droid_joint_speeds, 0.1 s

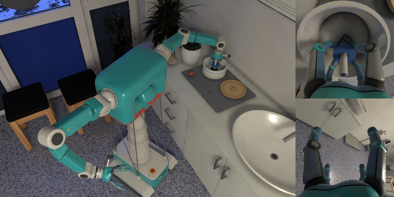R joints -11 107 -56 121 62 44 81, 284 -421 125, 73 57 -38, 65 -75 12, 126, tips 0 -73 123, 72 0 123, 0 72 123, -72 0 123. L joints -26 78 17 70 -96 80 -56, 198 761 89, -3 0 -100, 91 -42 -3, 54, tips 0 33 123, 34 0 124, 0 -35 123, -33 0 124. Torso joints 423. Base. Camera 827 -832 1442, -45 52 -73, 78 62 -3

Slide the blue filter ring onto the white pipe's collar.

[0.00, 0.00, 0.00, 0.00, 0.00, 0.00, 0.00, 0.00, 0.000, 0.000, 0.000, 0.000, 0.000, 0.000, 0.000, 0.000, 0.000, 0.000, 0.000, 0.000, 0.00, 0.00, 0.00, 0.00, 0.00, 0.00, 0.00, 0.52, 0.000, 0.024, 0.000, 0.023, 0.000, 0.000, 0.000, -0.023, 0.000, -0.023, 0.000, 0.000, 0.000, 0.000, 0.000, 0.00]
